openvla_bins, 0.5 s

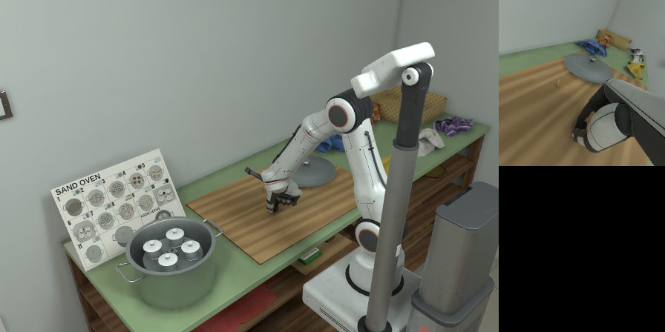R 94 160 1810, -21 74 64, 57 -44 69, 4, tips 22 50 177, 22 88 178, 9 63 94, -14 59 83, -30 58 75. Base. Camera 1110, -2 -86 -51

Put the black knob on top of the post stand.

126 124 128 90 157 82 0 128 132 127 128 124 127 128 129 125 128 129 125 128 129 127 128 128 128
